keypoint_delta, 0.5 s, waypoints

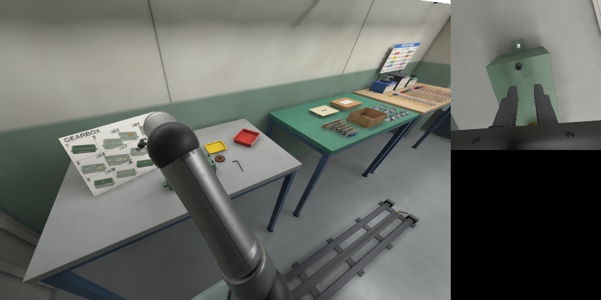R -268 535 553, 0 100 0, -33 0 94, 21. Base. Camera 650, 0 62 78, 100 0 0

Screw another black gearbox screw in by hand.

R550500532527500534472500466 B500500500
